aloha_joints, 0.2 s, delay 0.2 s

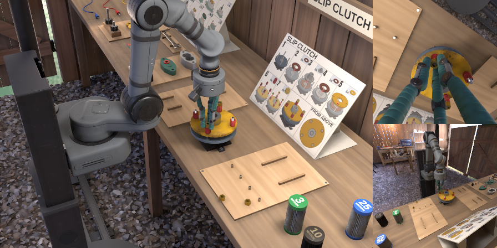R joints 26 -26 0 136 -13 51 -87, 427 -69 116, 1 0 -100, -96 29 -1, 17. Torso joints 748. Base. Camera -142 -1132 1027, 33 72 -60, 91 -42 -1
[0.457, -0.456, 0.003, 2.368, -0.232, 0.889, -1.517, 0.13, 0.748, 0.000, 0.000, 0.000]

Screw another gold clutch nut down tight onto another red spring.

[0.317, -0.220, -0.027, 2.399, -0.230, 0.880, -0.699, 0.09, 0.748, 0.000, 0.000, 0.000]
